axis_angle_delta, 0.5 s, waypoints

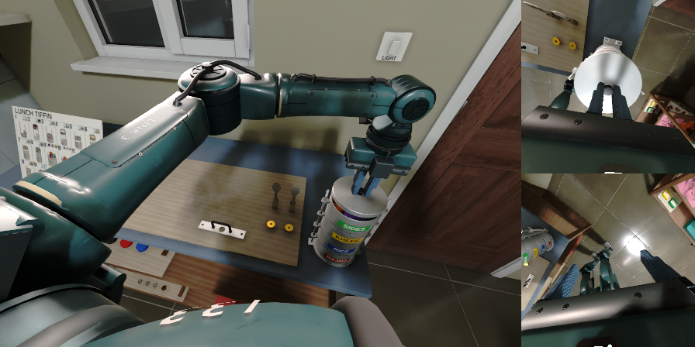R 281 -381 380, 0 1 -100, -48 -88 -1, 110. L 490 -53 266, 0 0 -100, 19 -98 0, 15. Base. Head 23 43. Camera 106 32 613, 67 29 -68, 39 -92 0

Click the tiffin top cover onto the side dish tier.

right position: 0.0 0.0 0.0
left position: 0.0 0.1 -0.8; rotation: -0.73 -0.32 0.60 0.2; gripper: 0.0
base: 0.0 0.0 0.0
head: -0.2 0.0
